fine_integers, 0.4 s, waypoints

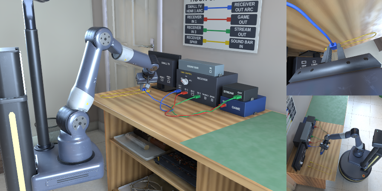R 514 291 74, 8 67 -74, -99 11 -1, 20. Base. Camera -114 -1179 478, 38 89 -27, 92 -40 -1
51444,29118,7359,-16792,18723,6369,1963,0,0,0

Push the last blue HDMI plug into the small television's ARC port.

56049,31063,8115,-11769,21547,4467,0,2,-5,-2
